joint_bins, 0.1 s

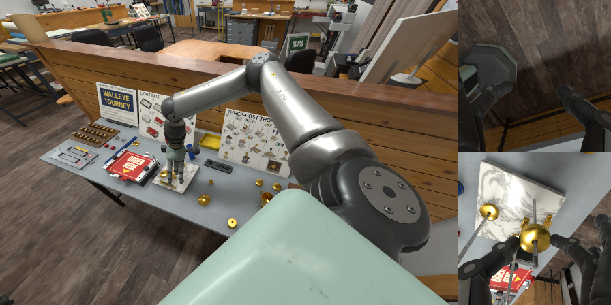R joints 101 31 -117 94 -56 6 6, 589 -129 159, 12 17 -98, -84 54 -1, 36, tips 0 -27 145, 23 78 145, 0 26 146, -23 77 145. L joints 115 75 -127 115 -75 0 -49, 421 423 171, 0 0 -100, 100 4 0, 56, tips 0 37 145, 23 -95 136, 0 -36 147, -23 -95 136. Torso joints 858. Base. Camera 116 -46 732, 51 -42 -75, -63 -77 0

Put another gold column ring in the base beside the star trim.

120 135 124 131 148 120 120 42 128 128 128 128 128 128 128 128 128 128 128 128 127 128 128 127 129 128 127 113 128 128 128 128 128 128 128 128 128 128 128 128 128 128 128 128
